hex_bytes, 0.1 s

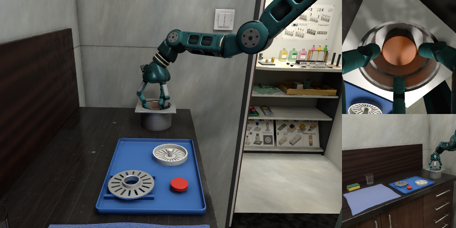R -45 342 939, 0 100 0, 99 0 12, 58, tips 0 -37 153, 33 19 153, -32 18 152. Base. Camera 421, 1 37 93, 100 -3 0

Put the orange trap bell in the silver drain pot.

8008008008008008009728007F3801800800800800800800800800800
